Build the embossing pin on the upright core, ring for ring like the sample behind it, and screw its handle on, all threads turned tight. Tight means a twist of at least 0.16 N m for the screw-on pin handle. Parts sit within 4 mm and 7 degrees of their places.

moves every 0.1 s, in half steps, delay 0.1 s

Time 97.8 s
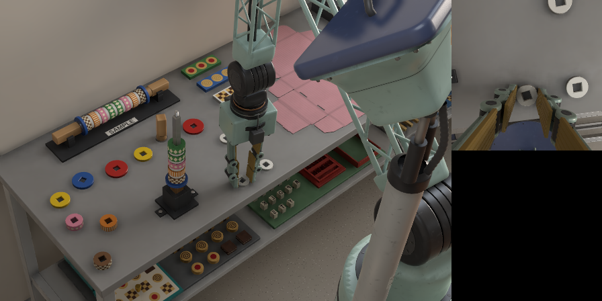C546 R528859580500600500590500543037e534657571

R499442498
R497418499500502500500
R495400496500504500500
R488396495500504500500
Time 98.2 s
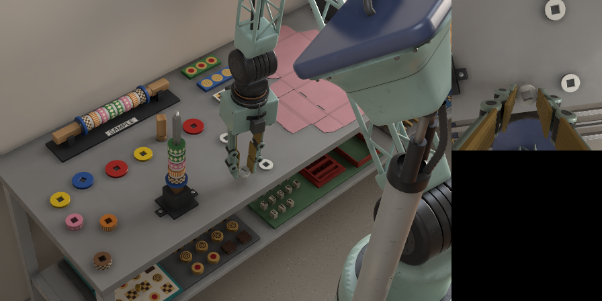C546 R527848580500600500590500543037e539647562

R482394492497506499500
R479394492497506499500
R472394488497506499500
R466396485497506499500
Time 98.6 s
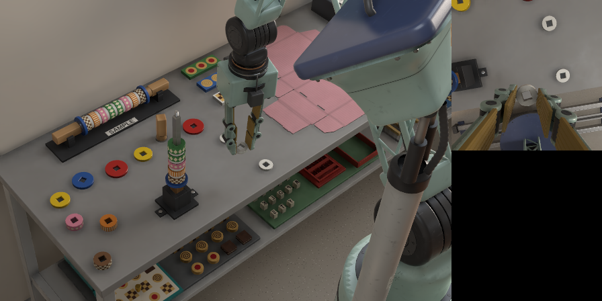C546 R524824578500600501592500539037e549629544

R460398484497508499500
R458402480497508499500
R453402479498506501500
R447406477498506501500
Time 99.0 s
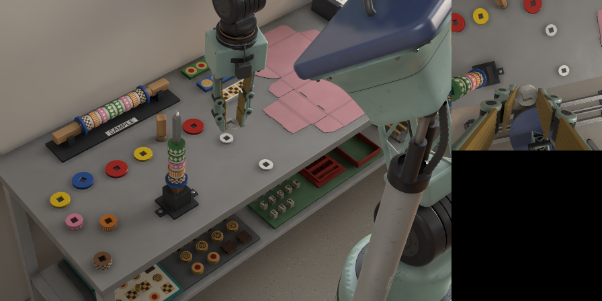C546 R516802575500600501594499534037e556617525

R441412474498506501500
R434420471497506502500
R427430466
R422448462497504502500
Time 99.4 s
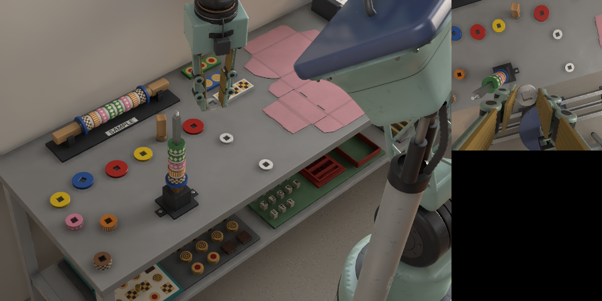C546 R504782569500600501596499529037e560611511

R426476464
R439502471497502502500
R457514481
R475514489
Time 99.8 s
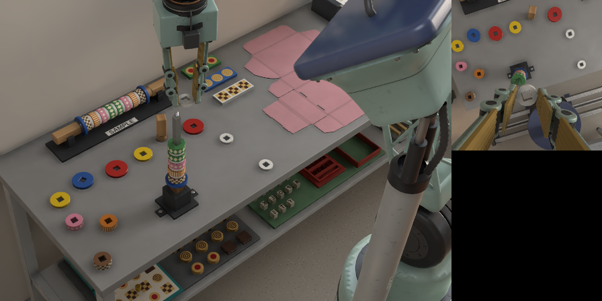C546 R489775562501600501596499527037e556611506

R490510494499500503500
hold
hold
hold
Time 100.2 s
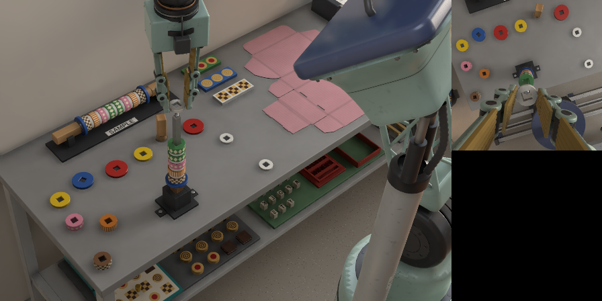C546 R486777560500600500596500527037e553612507

R499510498
R499518498
R498524501
R500526500
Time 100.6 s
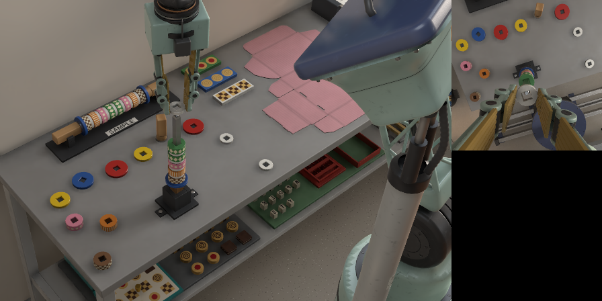C546 R486779560500600500596500527037e552612507

R500528500
R500532500
R500544500
R500556500
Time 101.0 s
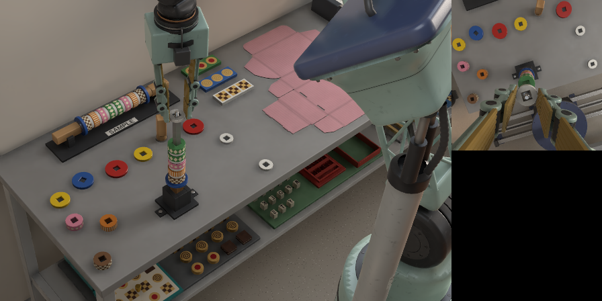C546 R486785560500600500596500527037e549615510

R500560500
R500556500
R500544500
R500532500
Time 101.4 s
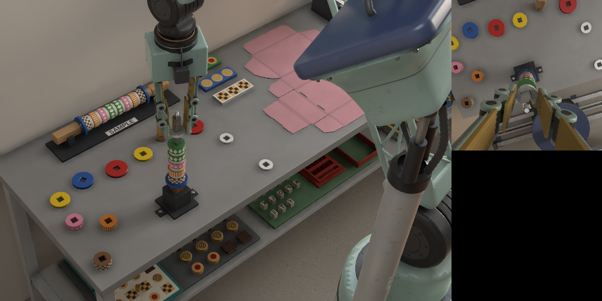C546 R486798560500600500596500527037e541619516

R500522500
R500518500
R500512500
R500506500500500500513
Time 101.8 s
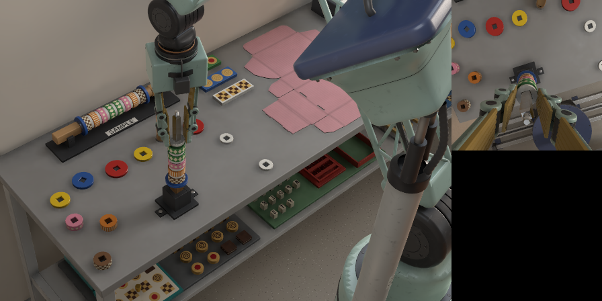C546 R486804560500600500596500527037e538622519

hold
R500502500
hold
hold
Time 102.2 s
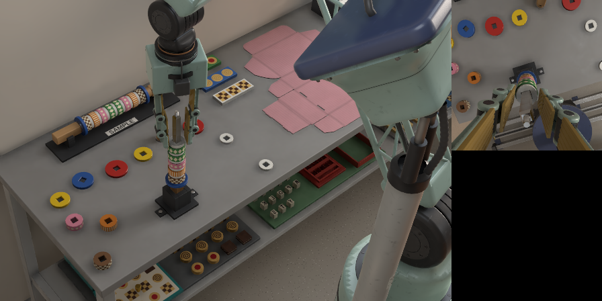C546 R486805560500600500596500527048e537622519

hold
hold
hold
R505504488500500500504
R506510475
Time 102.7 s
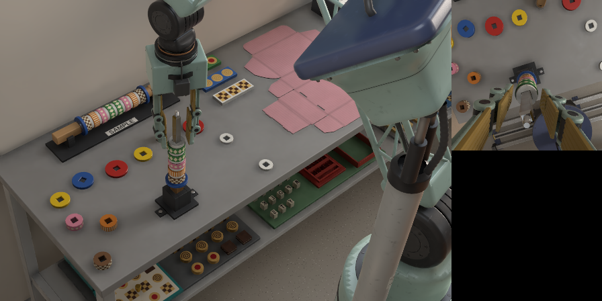C546 R486805560500600500596500527050e537623519

R503522454
R494536439
R473550435
R449558444
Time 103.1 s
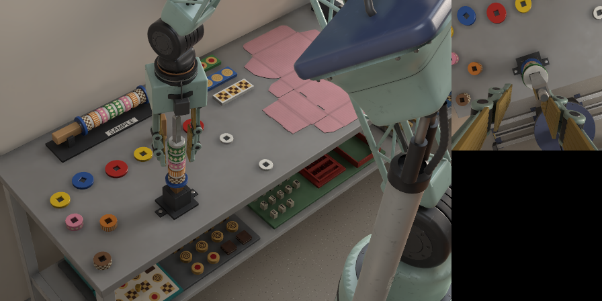C546 R485811549500600500596500527054e534623517

R432562459
R421560472
R414556483
R412554489
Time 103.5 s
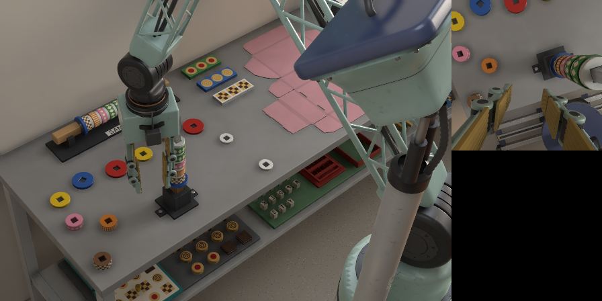C546 R470825541502600500596498527054e517633515

R411552494
R407552499
R405552500
R406550502
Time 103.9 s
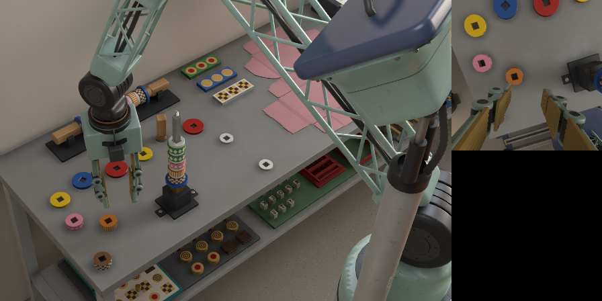C546 R450836539502600500596498527054e500646516

R410548504
R415546505
R427538506
R441530506
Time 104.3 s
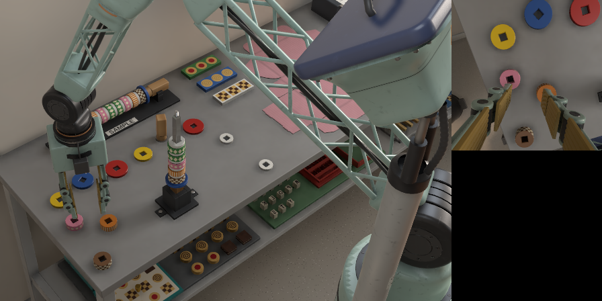C546 R431847540502600499596498527054e487660516

R461520504
R477512504
R489504504
hold
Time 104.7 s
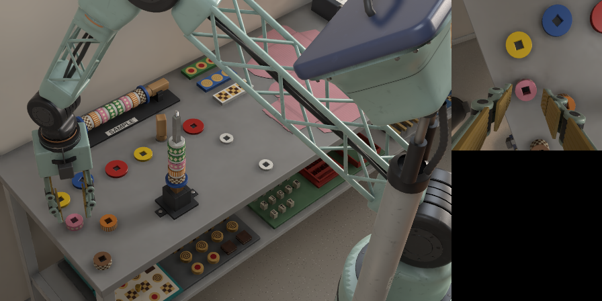C546 R424851540501600500596499527054e481667517

hold
R500498500
hold
hold
